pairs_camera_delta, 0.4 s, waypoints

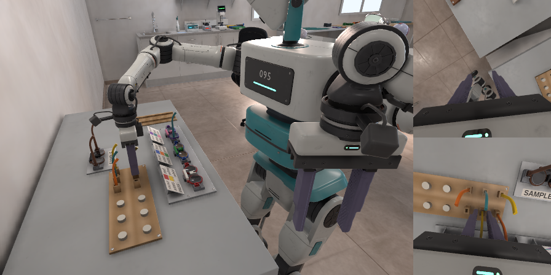R -243 104 832, 1 88 48, -33 -45 83, 27. L 184 134 396, 3 88 48, -100 0 6, 60. Base. Camera 534, -3 -88 -48

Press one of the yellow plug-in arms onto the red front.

R: position x=+0 y=+0 z=+0 rotation rx=-0.4 ry=+0.3 rz=+0.3 grip=-27 | L: position x=+0 y=+0 z=+0 | base forward=+0 left=+0 turn_left=+0.0
